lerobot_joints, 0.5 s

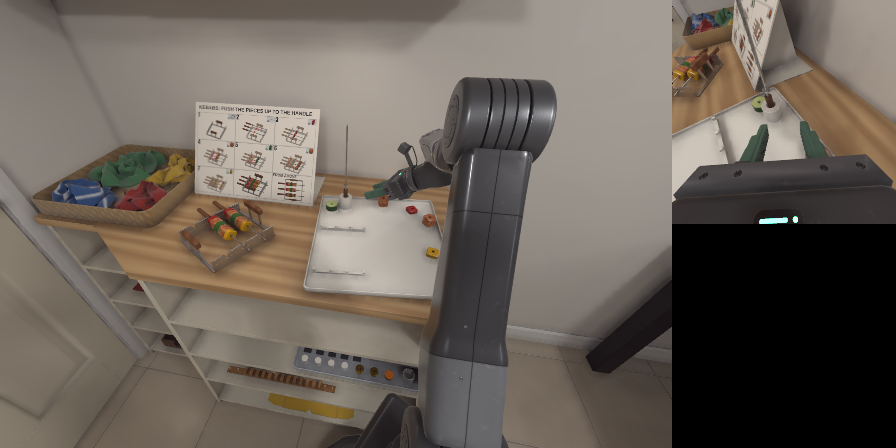R joints -30 44 66 61 61 87, 541 441 199, -11 82 -56, 99 12 -3, 45. Torso joints 380. Base. Head 40 39. Camera -102 56 673, 60 49 -63, 64 -77 0
{"j1.pos": -30.2, "j2.pos": 43.7, "j3.pos": 65.8, "j4.pos": 61.2, "j5.pos": 60.9, "j6.pos": 86.8, "grip.pos": 41, "t1.pos": 380.0, "forward.pos": 0.0, "left.pos": 0.0, "turn_left.pos": 0.0, "pan.pos": 39.6, "tilt.pos": 39.0}

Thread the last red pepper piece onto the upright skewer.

{"j1.pos": -29.3, "j2.pos": 36.7, "j3.pos": 75.8, "j4.pos": 44.7, "j5.pos": 37.8, "j6.pos": 115.3, "grip.pos": 41, "t1.pos": 380.0, "forward.pos": 0.0, "left.pos": 0.1, "turn_left.pos": 0.0, "pan.pos": 39.5, "tilt.pos": 39.0}
